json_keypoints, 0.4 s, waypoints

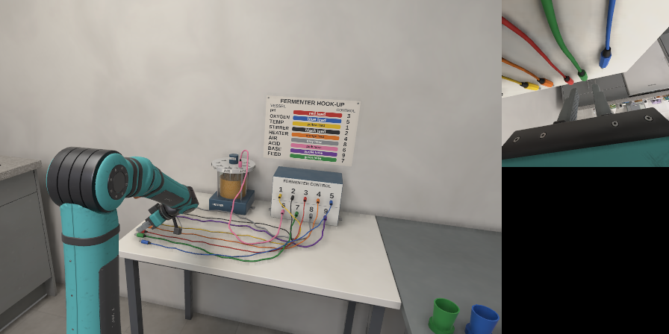R 584 266 46, -8 78 -61, -99 -11 0, 27. Camera -336 -468 652, 91 30 -30, 33 -94 4
{"arm": {"points": [593.5, 172.3, 120.2, 606.9, 268.9, 46.5, 560.6, 264.0, 46.3]}}

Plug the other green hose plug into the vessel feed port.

{"arm": {"points": [593.2, 173.8, 90.6, 606.5, 270.4, 16.8, 560.2, 265.5, 16.8]}}
